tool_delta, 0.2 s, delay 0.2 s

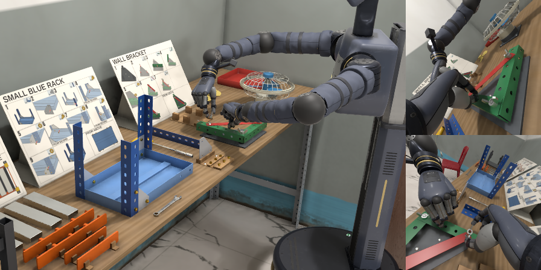R 67 742 1962, 21 96 -17, -52 -4 -86, 21, tips 15 21 125, 15 69 126, 7 45 64, -10 42 57, -22 41 52. L 145 772 1920, -29 86 42, 15 47 -87, 0, tips 15 -42 124, 17 -54 126, 7 -44 68, -10 -41 61, -21 -40 55. Base. Camera 1638, 2 39 92, 100 -5 0

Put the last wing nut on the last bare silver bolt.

R500499503500500500485t501507499i501493499m500500500r500500500l500500500 L500500500t501496499i500503499m500500501r500500500l500500500 B500500500
